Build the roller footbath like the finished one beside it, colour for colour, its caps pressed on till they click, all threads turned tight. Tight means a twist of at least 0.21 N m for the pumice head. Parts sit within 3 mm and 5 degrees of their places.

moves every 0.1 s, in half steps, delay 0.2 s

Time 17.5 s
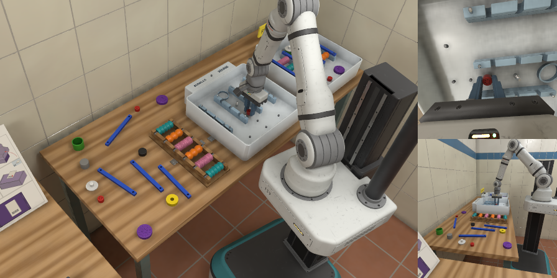C549 R561800550500600500433500574021e572657514

R503510501
R500512500
R500512500
R500510500
R500510500
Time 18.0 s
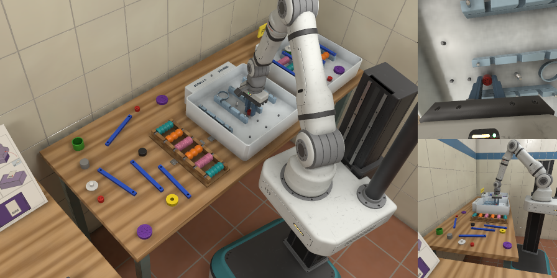C549 R562802551500600500433500574021e572659515

hold
hold
R500504500500502500500
hold
hold
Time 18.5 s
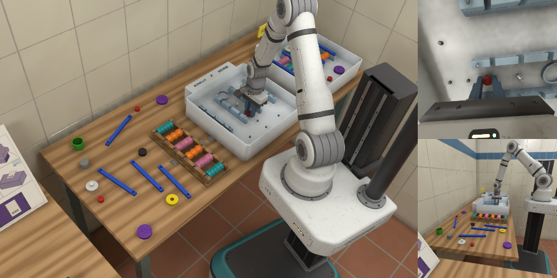C549 R562804552500600500433500574021e572660516

R500500500
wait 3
R500500500500500500510
R500502500500500500508
hold
R500504500
hold
hold
R500498500
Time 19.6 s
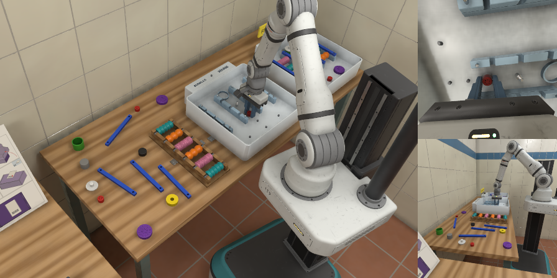C549 R562804552500600500434500575028e572660516

R499488498
R499476498
R500476500
R500484500
R499494498
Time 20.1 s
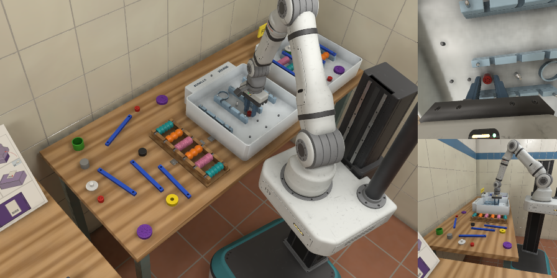C549 R562801551500600500434500575029e572658515

hold
R500498500
R500498500500500500471
hold
R500500500
hold
